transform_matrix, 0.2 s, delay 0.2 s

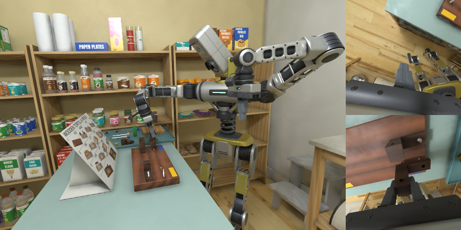R 342 -296 132, -20 17 -96, -63 -77 0, 29. L 380 200 288, 0 0 -100, -48 -88 0, 0. Base. Camera 1051 383 439, -78 -59 -20, -59 80 -4
right matrix: 0.747 -0.633 -0.203 0.342 -0.611 -0.774 0.167 -0.296 -0.263 -0.001 -0.965 0.132; gripper: 0.029
left matrix: 0.880 -0.476 0.000 0.380 -0.476 -0.880 0.003 0.200 -0.001 -0.002 -1.000 0.288; gripper: 0.000
base: 0.000 0.000 0.000

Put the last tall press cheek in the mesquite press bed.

right matrix: 0.747 -0.633 -0.203 0.342 -0.611 -0.774 0.166 -0.296 -0.262 0.000 -0.965 0.121; gripper: 0.019
left matrix: 0.880 -0.476 0.000 0.380 -0.476 -0.880 0.002 0.200 -0.001 -0.002 -1.000 0.288
